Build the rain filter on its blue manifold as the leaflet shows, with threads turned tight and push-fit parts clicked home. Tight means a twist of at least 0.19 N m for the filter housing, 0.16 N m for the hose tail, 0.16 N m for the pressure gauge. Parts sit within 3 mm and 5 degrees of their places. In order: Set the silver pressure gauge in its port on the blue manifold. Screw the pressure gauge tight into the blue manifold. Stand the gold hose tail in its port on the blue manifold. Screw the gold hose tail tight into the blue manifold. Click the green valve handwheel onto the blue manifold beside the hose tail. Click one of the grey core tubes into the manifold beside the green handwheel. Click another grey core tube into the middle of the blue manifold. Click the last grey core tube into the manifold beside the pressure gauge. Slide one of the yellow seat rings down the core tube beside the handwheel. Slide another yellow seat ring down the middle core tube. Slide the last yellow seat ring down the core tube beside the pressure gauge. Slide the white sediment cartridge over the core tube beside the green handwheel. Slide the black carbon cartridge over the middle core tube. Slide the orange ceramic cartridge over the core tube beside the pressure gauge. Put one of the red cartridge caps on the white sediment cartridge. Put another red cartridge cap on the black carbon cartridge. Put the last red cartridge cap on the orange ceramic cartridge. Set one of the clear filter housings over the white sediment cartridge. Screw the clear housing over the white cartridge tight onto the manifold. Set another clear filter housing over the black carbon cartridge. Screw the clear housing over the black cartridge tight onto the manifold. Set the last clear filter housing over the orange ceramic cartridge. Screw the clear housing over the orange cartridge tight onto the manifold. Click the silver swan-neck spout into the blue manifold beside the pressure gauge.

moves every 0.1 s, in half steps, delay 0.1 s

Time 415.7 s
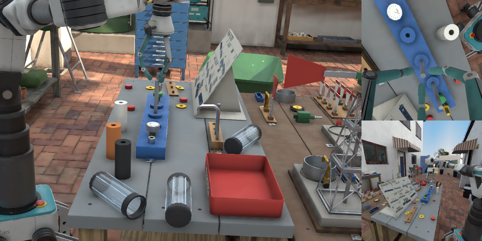C521 R488595604498600504446495584032t500477699i519511699m480511699e442533526

R592480453
R611512443497500497500
R619530437
R624536434
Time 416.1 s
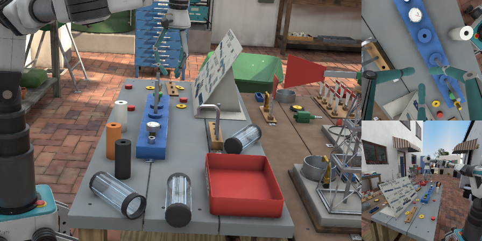C521 R504594596497600503446496584032t500477699i519511699m480511699e445533529

R624536434497500495500
R621536435
R616534438495500495500e539500543
R604530445e537496544
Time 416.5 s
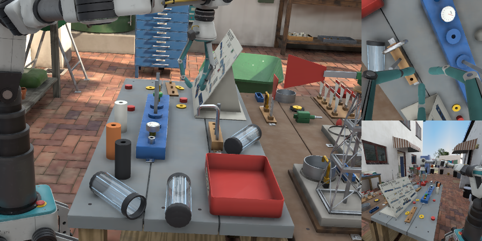C521 R524601585498600502446497584032t500477699i519511699m480511699e450533534

R583524457e532500539
R555514470
R529506484
hold
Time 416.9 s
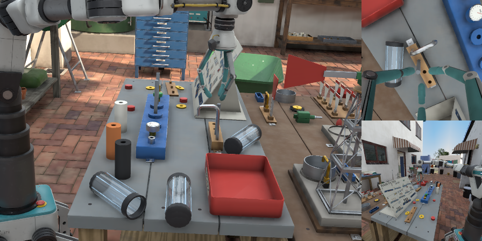C521 R535604579499600501446499584032t500477699i519511699m480511699e454533539

R500498500499500498500
hold
hold
R498512501
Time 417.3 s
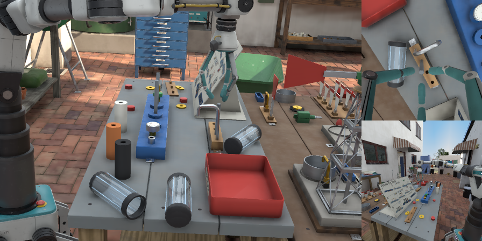C521 R535604579500600500446500584032t500477699i519511699m480511699e454533539

R498530501498500500500
R498552501
R498564501
R498566501
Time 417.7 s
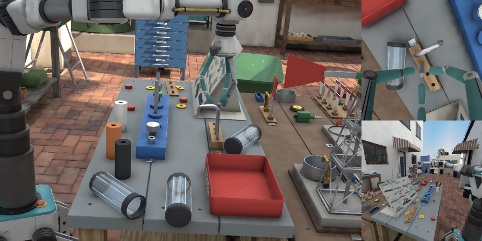C521 R536611579500600499446501584032t500477699i519511699m480511699e455535539

R496558501
R496546501
R496532501
R496520501
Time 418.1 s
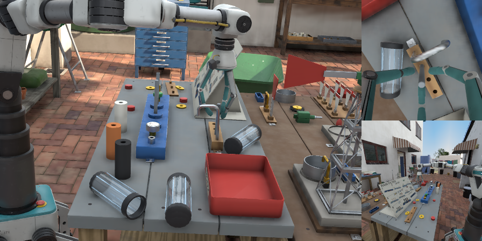C521 R536620579500600499446501584032t500477699i519511699m480511699e455538539

R498508501
hold
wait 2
Rt500502500i499499500m502499500
Rt500504500i497498500m504498500
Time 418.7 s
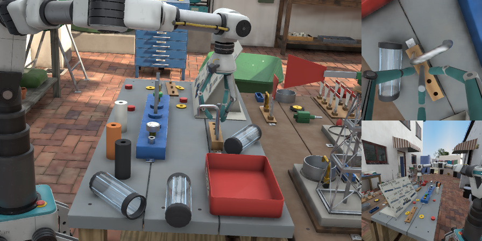C521 R536621579500600500446501584031t500478699i519511699m481511699e455539539

Rt500504500m504498500
Rt500504500i497498500m504498500
Rt500504500i497498500m504498500
Rt500504500i497498500m504498500
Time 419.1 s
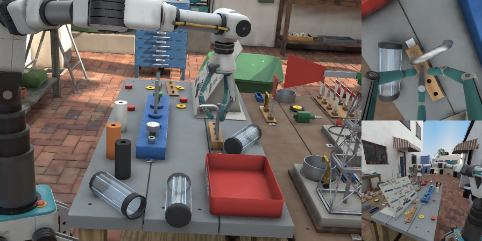C521 R536621579500600500446501584021t500483699i515509699m486508699e455539539

Rt500504500i497498500m504498500
Rt500504500i497498500m504497500
Rt500504500i497498500m504497500
Rt500504500i497498500m504497500
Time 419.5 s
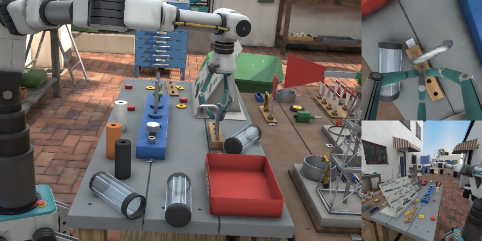C521 R536621579500600500446501584011t500488699i512507699m491505699e455539539

Rt500504500i497498500m504498500
Rt500501500i499500500m502499499
Rt500505498i493496498m508496497
Rt500509496i487493495m513492494
R496494501t500512495i484491493m516491493
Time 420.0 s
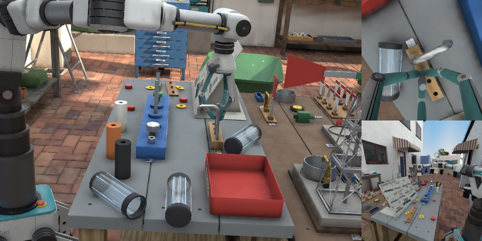C521 R536621579500600500446501584007t500490699i511506699m492505700e455539539

R496478501m515491493
R496456501t500510496
R489424501t500508497i488493495m513492494
R475400502t500506498i490494496m510494496e487468493
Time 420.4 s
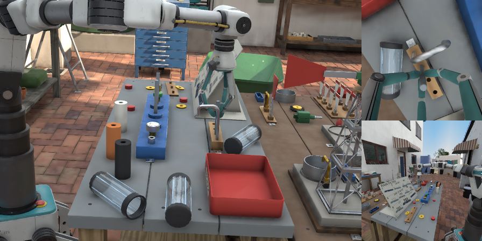C521 R535616579500600500446501584007t500491699i510506699m493504699e455537539

R443394505
R408400506
R381414508
R371420507
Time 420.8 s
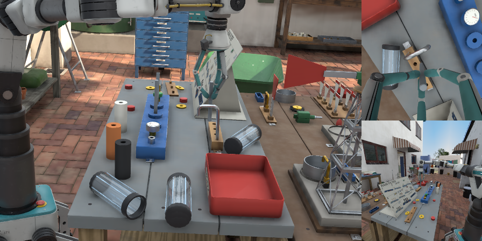C521 R524601579501600500446501584007t500490699i510506699m492504699e448533532

R366424508t500509497i488493495m513493495
R364426510t500510497i486492494m514493494
R364436510t500511496m515492493
R366450508
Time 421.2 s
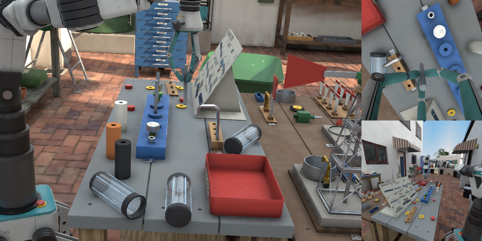C521 R504589581501600500446501584007t500491699i510506699m493504699e438536522

R383488508
R403528507i485491494
R435574505
R462600503501500502500t500506498i490494496m510495496
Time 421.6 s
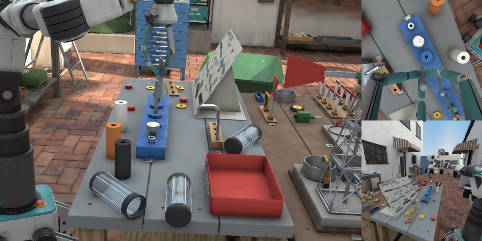C521 R487591582501600499446501584006t500491699i510506699m493504699e432543517

R483600502
R491582502
R496550501
hold
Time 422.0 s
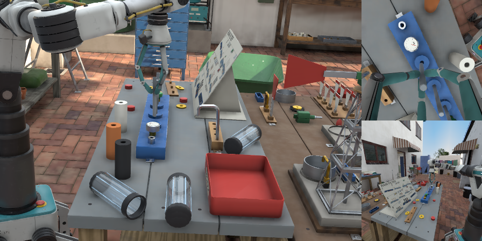C521 R486606582500600500446500584007t500490699i510506699m493504699e429548515

R498506501
hold
hold
hold
R500502502501500504500
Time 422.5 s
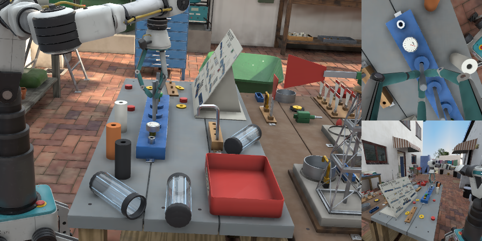C521 R486607582500600500446500584007t500490699i510506699m493504699e429548514

R501508502501500506500
R501514502
R501514502
R500514502
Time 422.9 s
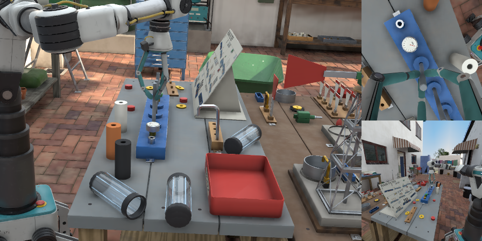C521 R486609582497600500446498584007t500490699i510506699m493504699e430548515

R498512501
R498510501
hold
hold
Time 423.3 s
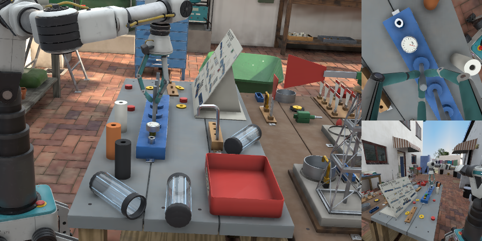C521 R486611582497600500446498584007t500490699i510506699m493504699e430548515

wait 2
R498506501t500511496i483491492m516492493
R498514501t500515495i479488490m520489491
R496520501
R498522501i479488490m521489490
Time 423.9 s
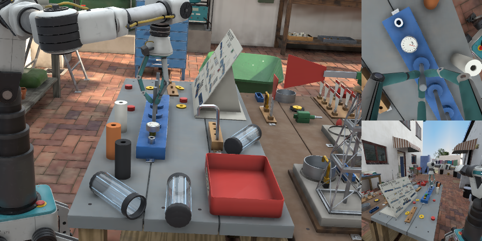C521 R486612582497600500446498584006t500491699i510505699m493504699e430548515

R498526501t500515494i478487489m522488489
R498532500t500518493i475485488m525486488
Rt500520492i472484486m527485487
R497528497t500523491m528484486
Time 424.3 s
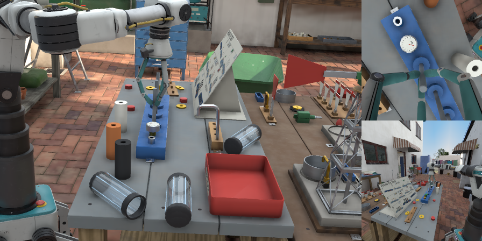C521 R486613582498600501446498584005t500491698i510505698m493503698e430548515

hold
Rt500522491
hold
hold
